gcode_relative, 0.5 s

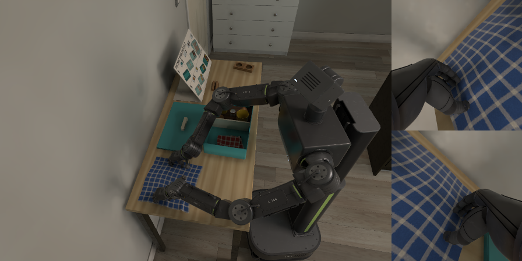R 618 -122 13, 2 -1 -100, 94 -34 2, 39, tips 13 14 104, 18 66 106, 3 66 105, -11 66 102, -23 68 92. L 682 56 13, 2 -1 -100, -94 34 -2, 39, tips 12 -14 104, 17 -65 105, 3 -65 105, -11 -66 103, -23 -67 92. Base. Camera 470 645 1229, 2 -63 -77, -100 6 -7

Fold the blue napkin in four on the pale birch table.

T1 G91 G1 X0.0 Y0.0 Z0.0 A0.0 B0.0 C0.0 S17.8
T1 M100 (thumb) 0.0 4.8 -0.8
T1 M100 (index) 0.0 -7.6 -0.8
T1 M100 (middle) 0.0 -7.6 0.0
T1 M100 (ring) 0.0 -8.6 0.1
T1 M100 (little) -0.1 -5.6 0.0
T2 G91 G1 X0.5 Y0.8 Z-0.7 A0.0 B0.0 C0.0 S16.9
T2 M100 (thumb) 0.7 -5.9 0.6
T2 M100 (index) 0.0 7.7 0.0
T2 M100 (middle) 0.0 7.6 0.1
T2 M100 (ring) 0.0 8.9 0.0
T2 M100 (little) 0.2 7.4 -0.2
